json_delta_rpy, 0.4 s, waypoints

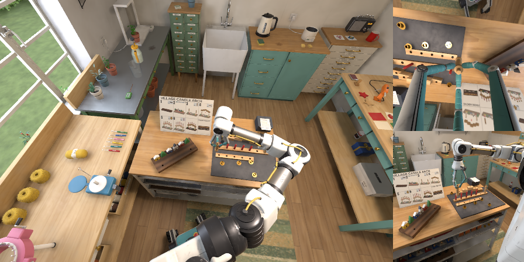R 480 -370 231, 0 0 -100, 81 59 0, 19, tips 0 -16 199, 14 8 199, -14 8 199. Base. Camera 53 -27 1175, 51 -23 -83, -40 -91 0

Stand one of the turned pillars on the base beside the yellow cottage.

{"arm": {"position": {"x": 42.6, "y": 170.4, "z": -7.7}, "rotation": {"roll": 0.3, "pitch": 0.0, "yaw": 0.0}, "grip": 0.03, "thumb": {"thumb_x": 0.0, "thumb_y": 6.4, "thumb_z": -2.0}, "index": {"index_x": -8.3, "index_y": -4.8, "index_z": -3.2}, "middle": {"middle_x": 8.6, "middle_y": -5.3, "middle_z": -2.9}}, "base": {"forward": 0.1, "left": 0.1, "turn_left": 0.0}}
